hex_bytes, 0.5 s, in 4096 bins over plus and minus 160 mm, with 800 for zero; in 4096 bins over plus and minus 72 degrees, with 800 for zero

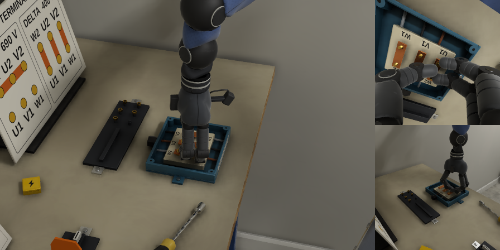R 21 886 1068, -4 100 0, 14 0 -99, 0, tips 0 -11 159, 15 12 161, -15 2 156. Base. Camera 1718, 1 60 80, 100 -2 0

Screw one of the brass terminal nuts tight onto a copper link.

8227B580083E801D9DFFF800800800800800800800800800800800800
